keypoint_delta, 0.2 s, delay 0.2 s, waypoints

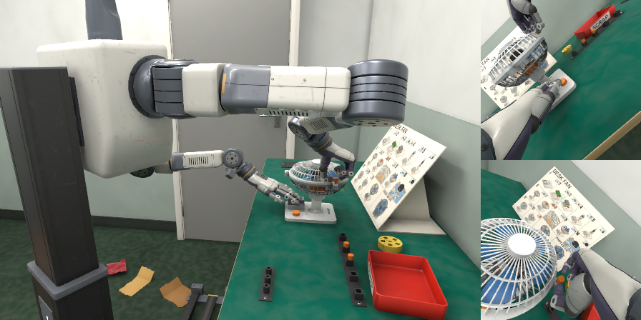R 278 336 889, 7 100 2, 95 -7 29, 11, tips 18 28 106, 17 66 108, 7 43 73, -10 41 64, -22 39 58. L 102 484 1018, 18 98 -4, -94 18 30, 30, tips 56 -104 74, 27 -143 97, 4 -155 100, -18 -145 97, -40 -122 85. Base. Camera 1356, 0 29 96, 100 1 0

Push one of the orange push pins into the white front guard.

R500501500508500501495501497t500505500i501495500m499500501r500500502l500500501 L510528499477496502451512510t500500500i500511511m502530524r499506507l500499500 B500500500
